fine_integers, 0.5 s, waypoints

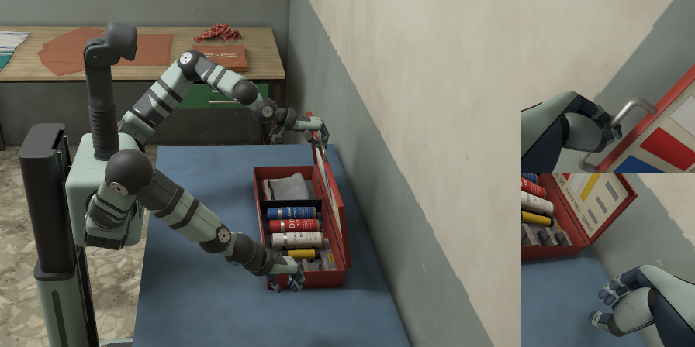R 490 -310 155, 16 7 -99, 93 33 17, 19, tips 12 23 104, 18 55 105, 4 55 106, -11 55 102. L 641 119 296, 48 0 -88, -88 0 -48, 0, tips 13 -37 103, 17 -43 105, 4 -39 104, -11 -41 103. Base. Camera 316 -1406 1132, 8 85 -52, 100 -8 3
49042,-31004,15456,17494,24917,2255,1942,1211,2310,10421,1751,5485,10538,367,5540,10556,-1082,5534,10244,64146,11881,29563,-19463,19437,-4990,0,1295,-3656,10341,1725,-4330,10480,392,-3914,10399,-1136,-4107,10284,0,0,0

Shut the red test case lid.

48975,-31015,15487,17493,24914,2267,1945,1212,2233,10419,1749,5491,10536,370,5527,10553,-1079,5528,10247,62682,11943,29549,-19337,19335,-5168,0,1467,-5307,9602,1659,-3334,10058,337,-3588,10219,-1053,-3836,10182,-20,-1,1
